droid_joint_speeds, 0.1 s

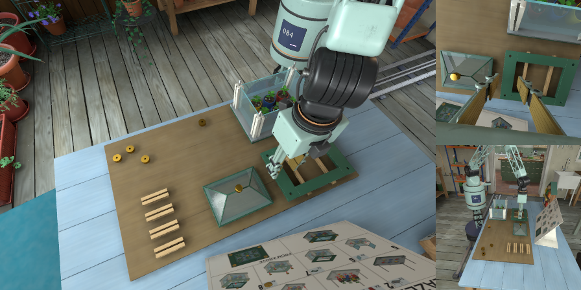R joints -26 47 97 0 35 -39, 768 354 86, 0 0 -100, -90 43 0, 56. Torso joints 167. Base. Camera 1099 393 680, -37 -34 -86, -66 75 -1

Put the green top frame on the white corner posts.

[-0.11, -0.10, 0.20, 0.00, -0.10, 0.11, 0.68, 0.000, 0.000, 0.000, 0.00]
